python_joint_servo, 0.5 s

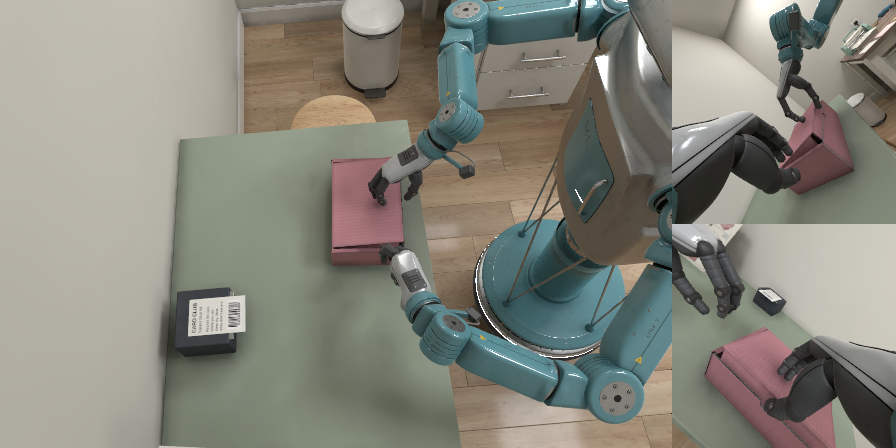R joints 86 14 -80 100 38 -81 79, 546 43 108, 7 15 -99, 99 13 9, 39, tips 15 20 124, 21 74 125, 4 75 126. L joints 49 50 -32 92 -69 56 118, 564 206 115, 28 -44 -85, -26 82 -51, 20, tips 15 -29 124, 21 -64 125, 4 -65 125. Torso joints 245. Base. Camera 646 623 1143, 3 -45 -89, -100 2 -4
right.servo_j([1.505, 0.246, -1.404, 1.753, 0.663, -1.416, 1.381])
right.gripper.move(0.039)
right.move_thumb(0.015, 0.020, 0.124)
right.move_index(0.021, 0.074, 0.125)
right.move_middle(0.004, 0.075, 0.126)
left.servo_j([0.861, 0.874, -0.557, 1.601, -1.210, 0.972, 2.067])
left.gripper.move(0.020)
left.move_thumb(0.015, -0.029, 0.124)
left.move_index(0.021, -0.064, 0.125)
left.move_middle(0.004, -0.065, 0.125)
torso.move(0.245)
base.move(0.000, 0.000, 0.000)

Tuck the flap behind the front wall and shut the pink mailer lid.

right.servo_j([1.520, 0.158, -1.321, 1.485, 0.982, -1.467, 1.185])
right.move_index(0.021, 0.073, 0.125)
right.move_middle(0.004, 0.073, 0.125)
left.servo_j([0.943, 1.089, -0.689, 1.958, -1.586, 0.885, 2.807])
